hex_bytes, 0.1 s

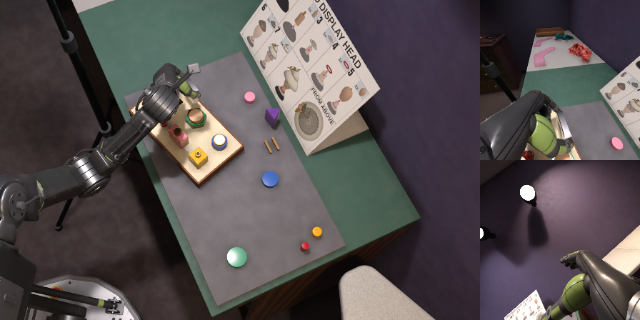R -113 1076 -40, 30 3 95, 92 -28 -28, 96, tips 15 -12 123, 21 106 124, 4 106 125, -13 107 122, -28 104 102. L -84 1339 724, 49 84 23, 55 -9 -83, 34, tips 15 -11 124, 15 -74 125, 7 -45 63, -10 -42 56, -22 -42 51. Base. Camera 1486, 3 93 36, 100 -3 0

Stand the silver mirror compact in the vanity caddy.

80080080080080080000080080080080080080080080080080080080080080080079676382784D7C177ECE4800800800800800800800800800800800800800800800800800800
